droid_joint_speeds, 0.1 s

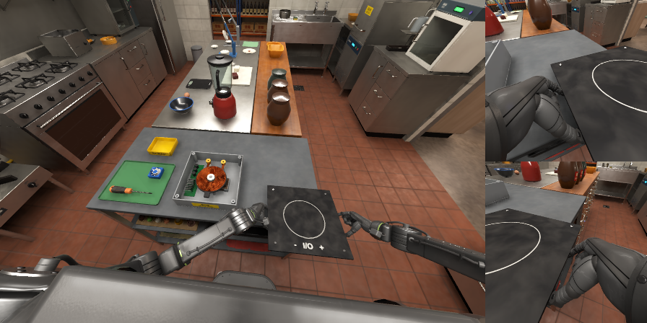R joints 36 73 -92 80 5 19 107, 381 -378 29, -11 56 -82, 99 1 -12, 54, tips 14 -7 103, 13 82 106, 5 37 62, -8 34 55, -18 33 50. L joints 7 15 -54 95 3 -45 72, 382 -75 28, -11 -56 -82, -99 1 13, 54, tips 14 7 103, 13 -83 106, 5 -37 62, -8 -34 56, -18 -33 50. Torso joints 921. Base. Head 6 51. Camera 129 4 724, 62 6 -78, 10 -99 0

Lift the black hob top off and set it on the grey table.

[-0.15, -0.01, 0.11, -0.01, 0.18, -0.14, -0.01, 0.35, 0.000, 0.000, 0.000, 0.000, 0.000, 0.000, 0.000, 0.000, 0.000, 0.000, 0.000, 0.000, 0.000, 0.000, 0.000, -0.17, -0.09, 0.14, -0.04, -0.28, 0.01, 0.20, 0.34, 0.000, 0.000, 0.000, 0.000, 0.000, 0.000, 0.000, 0.000, 0.000, 0.000, 0.000, 0.000, 0.000, 0.000, 0.000, 0.000, 0.000, 0.000, 0.00, 0.00, 0.00]
